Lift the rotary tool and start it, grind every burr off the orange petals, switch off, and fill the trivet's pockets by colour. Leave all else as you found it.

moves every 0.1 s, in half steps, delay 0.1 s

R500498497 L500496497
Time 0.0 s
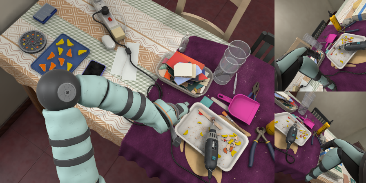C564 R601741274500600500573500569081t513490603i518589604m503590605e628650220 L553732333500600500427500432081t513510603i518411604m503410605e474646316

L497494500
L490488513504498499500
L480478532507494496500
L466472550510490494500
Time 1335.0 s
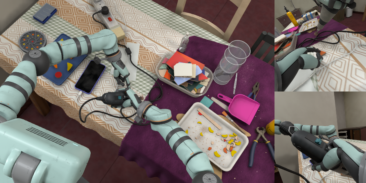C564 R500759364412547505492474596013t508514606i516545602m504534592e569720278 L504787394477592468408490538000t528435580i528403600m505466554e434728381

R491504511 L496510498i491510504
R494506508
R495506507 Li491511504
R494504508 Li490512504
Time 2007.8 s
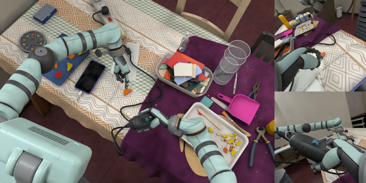C564 R521750337411535470465490593014t512514606i521547604m505533591e578710262 L503783396470592474414486550000t528434579i524408602m505466554e439725380

R471502527501512502500 L499518496e513522491
R466502531503514500500 L499516496e515516490
R468502533504514502500 L497512497
R468502533504514502500 L497514497
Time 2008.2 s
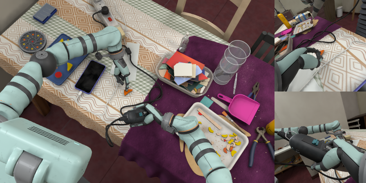C564 R515751344408534478473488596014t512514606i521547604m505533591e576714266 L504786396471592474414487550000t528434579i526406601m505466554e440728379

R469506534503514500500 L497514497
R469506534503514500500 L496514495i496504502
R467504536503516500500
R467504536503516500500 Li495505502
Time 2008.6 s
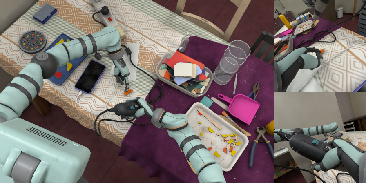C564 R509753351407533487482486597014t512514606i521547604m505533591e574717269 L504787396473592473414489550000t528434579i528405600m505466554e441729379

R469504534504514502500 Li495506503
R469502534504514502500 Li494507503
R469502534503516500500
R468502533503516500500 Li494508503
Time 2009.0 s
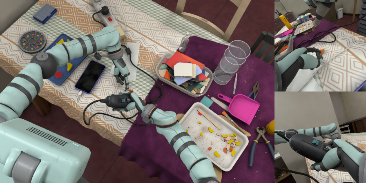C564 R502755359405532498492484598014t512514606i521547604m505533591e571723274 L504787396473592472414490550000t528434579i528405601m505466554e440729379

R471504530501514502500 Li493508503
R477504525501510502500 Li493509503
R481504518503506500500 Li492510503
R488506513502504499500
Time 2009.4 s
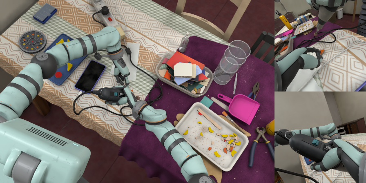C564 R496757366405531507501483598014t512514606i521547604m505533591e567728278 L504787396473592472414490550000t528434579i528405601m505466554e441729379

R492506509 Li492510503
R494506508 Li491509503
R494506508
R494506508 Li491510504
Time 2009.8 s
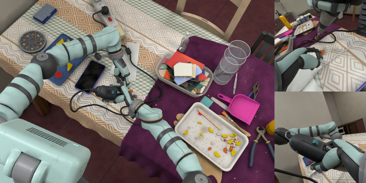C564 R493759369405531509503482598014t512514606i521547604m505533591e564732280 L504787396473592472414490550000t528434579i527406600m505466554e441729379

R494504508 Li491510504
R495504507 Li490510504
R494506505 Li490512504
R494506508
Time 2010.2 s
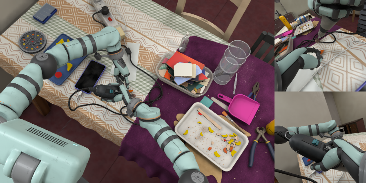C564 R492761371405531508503482598014t512514606i521547604m505533591e562733282 L504787396473592472414490550000t528434579i526405601m505466554e441729379

R494506508
R494506508 Li490513504
R495506507
R497502505
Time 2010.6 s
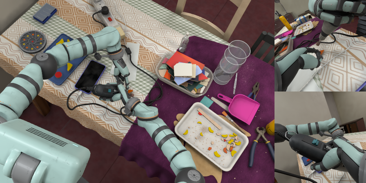C564 R490763373405531508503482598014t512514606i521547604m505533591e560735284 L504786396473592472414490551000t528434579i525406601m505466554e441729379

R498500504
Li490514503
hold
hold
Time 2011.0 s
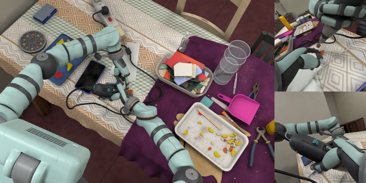C564 R490764374405531509503482598014t512514606i521547604m505533591e559735284 L504786396473592472414491551000t528434579i525406602m505466554e441729379

hold
Li490514504
hold
hold
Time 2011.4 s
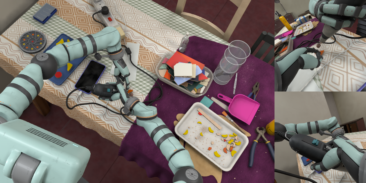C564 R490764374405531509503482598014t512514606i521547604m505533591e559735284 L504786395473592472414491551000t528434579i525407601m505466554e441729379

R503498500 Li490515504
hold
R501496502
hold
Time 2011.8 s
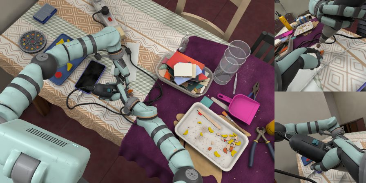C564 R490764374405531509503482598014t512514606i521547604m505533591e559735284 L504786395473592472414491551000t528434579i524407602m505466554e441729379

hold
Li490515503
hold
R501500504500502500500 Li491516503
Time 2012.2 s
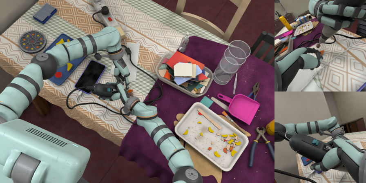C564 R490764374405531509503482598014t512514606i521547604m505533591e559735284 L504786395473592472414491551000t528434579i524407602m505466554e441729379

R499504508499506498500
R499508514499508498500
R497510518500510497500
R497508518500510497500 Li491516504
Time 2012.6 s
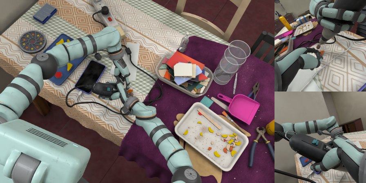C564 R490766376406531513507482598014t512514606i521547604m505533591e557737285 L504786395473592472414491551000t528434579i524408602m505466554e441729379

R496504514499508498500
R498502510
R498500507
hold
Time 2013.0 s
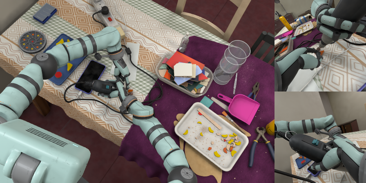C564 R489767379407531517512482598014t512514606i521547604m505533591e555739286 L504786395473592472414491551000t528434579i524407602m505466554e441729379

R498498501
hold
hold
hold
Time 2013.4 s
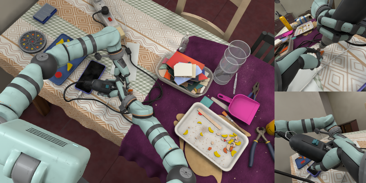C564 R489768380407531517512482598014t512514606i521547604m505533591e555739286 L504786395474592472414491551000t528434579i524408602m505466554e441729379

hold
R502496499500498500500
hold
R503496500502498499500 Li493515503
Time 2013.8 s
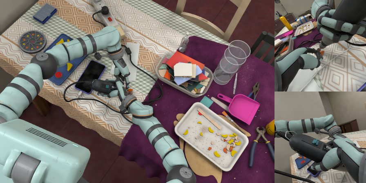C564 R489767379406531516511482598014t512514606i521547604m505533591e555739286 L504786396474592472414491550000t528434579i523409602m505466554e441729379

Li493514503
hold
R500496500499500498500 Li494514503
Li494513503
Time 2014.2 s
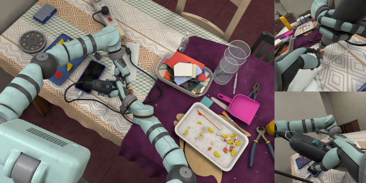C564 R489767379406531516510482598014t512514606i521547604m505533591e555739286 L504786396474592472414491550000t528434579i523409602m505466554e441729379

hold
hold
R503496500
Li494512503
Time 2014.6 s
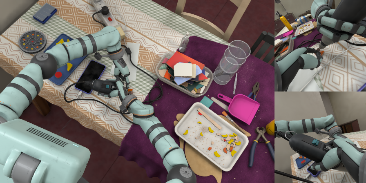C564 R489767379406532516510482598014t512514606i521547604m505533591e555738286 L504786396474592472414491550000t528434579i523409602m505466554e441729379

hold
Li495512503
hold
hold
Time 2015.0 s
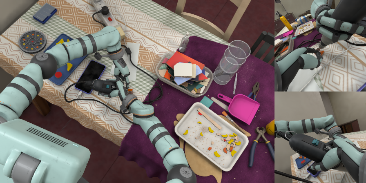C564 R489767380406532516510482598014t512514606i521547604m505533591e555738286 L504786396474592472414491550000t528434579i523409602m505466554e441729379

Li495512503
hold
Li494511503
R500498500
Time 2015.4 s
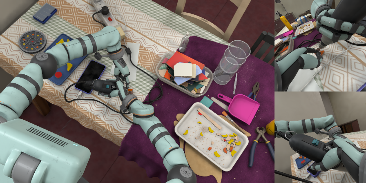C564 R489767380406532516510482598014t512514606i521547604m505533591e555738286 L504786396474592472414491550000t528434579i524408602m505466554e441729379

hold
Li495511503
hold
hold
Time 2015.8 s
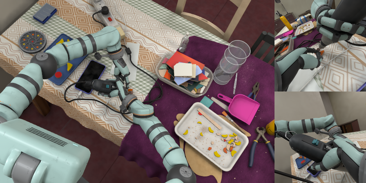C564 R489768380406532516510482598014t512514606i521547604m505533591e555738286 L504786396474592472414491550000t528434579i524408602m505466554e441729379

hold
hold
hold
R503496500
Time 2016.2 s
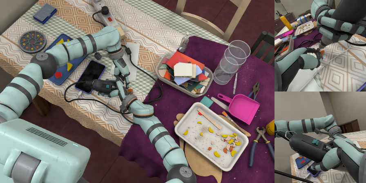C564 R489768380406532516510482598014t512514606i521547604m505533591e555738286 L504786396474592472414491550000t528434579i524408602m505466554e441729379

hold
hold
Li494510503
hold
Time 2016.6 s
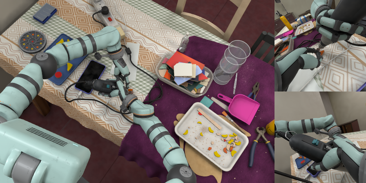C564 R489767380406532516510482598014t512514606i521547604m505533591e555738286 L504786396474592472414491550000t528434579i524408602m505466554e441729379

hold
hold
hold
hold
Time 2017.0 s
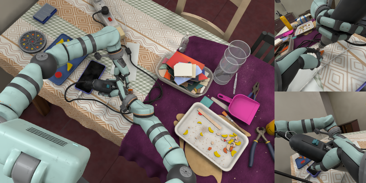C564 R489767380406532516510482598014t512514606i521547604m505533591e555738286 L504786396474592472414491550000t528434579i524408602m505466554e440729379

hold
hold
R500498500
hold
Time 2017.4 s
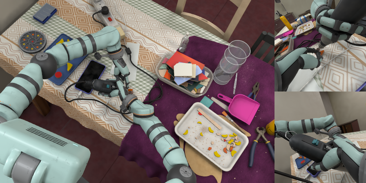C564 R489767380406532516510482598014t512514606i521547604m505533591e555738286 L504786396474592472414491550000t528434579i524408602m505466554e440729379

hold
hold
R503496500
hold
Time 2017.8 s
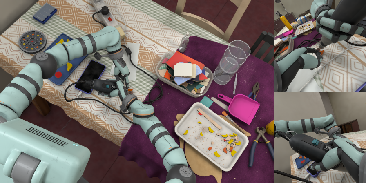C564 R489768380406532516511482598014t512514606i521547604m505533591e555738286 L504786396474592472414491550000t528434579i524408602m505466554e441729379

R502496499500498500500
Li494511503
hold
hold
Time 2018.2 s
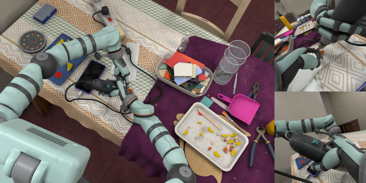C564 R489768380406531515510482598014t512514606i521547604m505533591e555738286 L504786396474592472414491550000t528434579i524408602m505466554e441729379

hold
hold
hold
hold
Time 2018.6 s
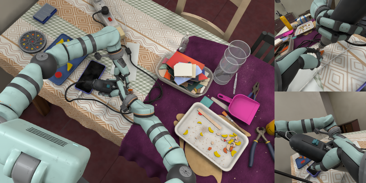C564 R489768380406531515510482598014t512514606i521547604m505533591e555738286 L504786396474592472414491550000t528434579i524408602m505466554e441729379

R500498500
hold
Li495511503
L495516497
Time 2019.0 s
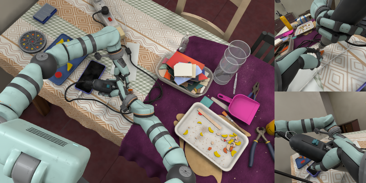C564 R489768380406531515510482598014t512514606i521547604m505532591e555738287 L504786396474592472414491550000t528434579i524408602m505466554e441729379

hold
hold
Li494511503
hold
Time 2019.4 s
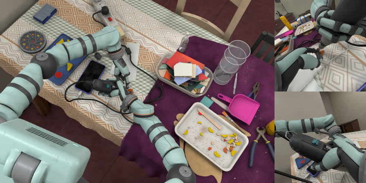C564 R489768380406531515510482598014t512514606i521547604m505532591e555738286 L504786396474592472414491550000t528434579i524408602m505466554e441729379

hold
hold
hold
Li494510503
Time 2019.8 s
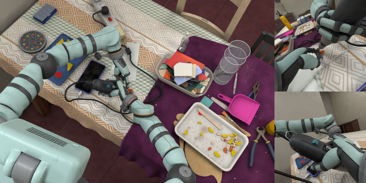C564 R489768380406532515510482598014t512514606i521547604m505533591e555738286 L504786396474592472414491550000t528434579i524408602m505466554e441729379

hold
R503496500
hold
hold
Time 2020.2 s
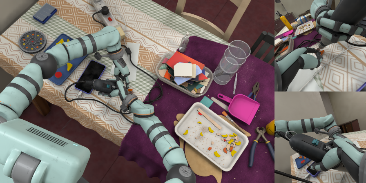C564 R490768380406531515510482598014t512514606i521547604m505532591e555738287 L504786396474592472414491550000t528434579i524408602m505466554e441729379

hold
hold
hold
R500498500
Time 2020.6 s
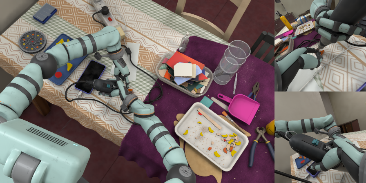C564 R490768380406531515510482598014t512514606i521547604m505532591e555738287 L504786396474592472414491550000t528434579i524408602m505466554e441729379

hold
hold
Li493511503
hold
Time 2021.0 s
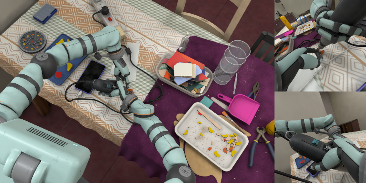C564 R490768380406532515510482598014t512514606i521547604m505532591e555738287 L504786396474592472414491550000t528434579i524408602m505466554e441729379

hold
hold
R500496497500498500500
R500496497500496500500
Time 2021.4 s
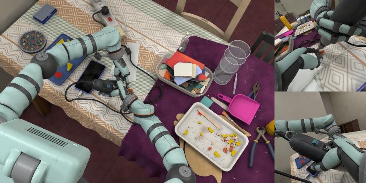C564 R490768380406531515510482598014t512514606i521547604m505532591e555738287 L504786396474592472414491550000t528434579i524407602m505466554e441729379

R502496496
R502496496500496500500
hold
R502496499502496499500
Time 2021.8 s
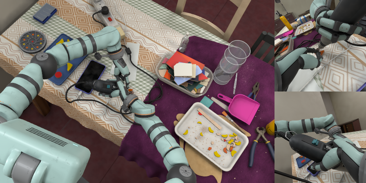C564 R490768379406531513508482598014t512514606i521547604m505532591e555738287 L504786396474592472414491550000t528434579i524407602m505466554e441729379

Li494512503
R502496499
hold
hold
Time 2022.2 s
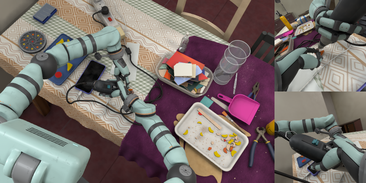C564 R490768379406532512507482598014t512514606i521547604m505533591e555737287 L504786396474592472414491550000t528434579i524408602m505466554e441729379

hold
hold
hold
hold
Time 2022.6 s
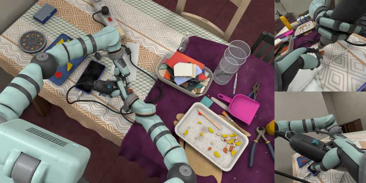C564 R490768379406531512507482598014t512514606i521547604m505533591e555737287 L504786396474592472414491550000t528434579i524408602m505466554e441729379

hold
Li494511503
hold
hold
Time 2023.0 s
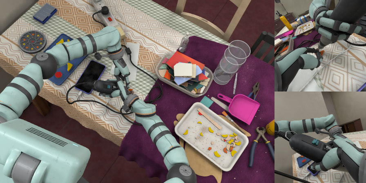C564 R490768379406531512507482598014t512514606i521547604m505533591e555737287 L504786396474592472414491550000t528434579i524408602m505466554e441729379

hold
hold
hold
hold
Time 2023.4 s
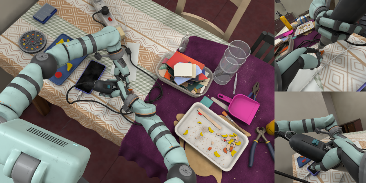C564 R490768379406531512507482598014t512514606i521547604m505533591e555737287 L504786396474592472414491550000t528434579i524408602m505466554e441729379

hold
hold
hold
hold
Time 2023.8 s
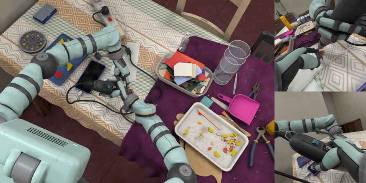C564 R490768379406531512507482598014t512514606i521547604m505533591e555737287 L504786396474592472414491550000t528434579i524408602m505466554e441729379

hold
hold
hold
R502498499
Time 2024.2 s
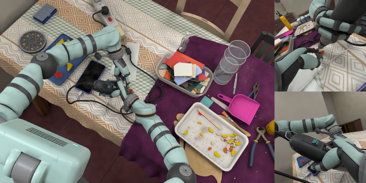C564 R490768379406531512507482598014t512514606i521547604m505533591e555737287 L504786396474592472414491550000t528434579i524408602m505466554e441729379

hold
hold
hold
hold
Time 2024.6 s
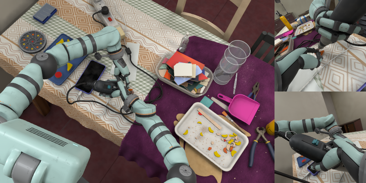C564 R490768379406531512506481598014t512514606i521547604m505533591e555737287 L504786396474592472414491550000t528434579i524408602m505466554e441729379

hold
hold
hold
hold
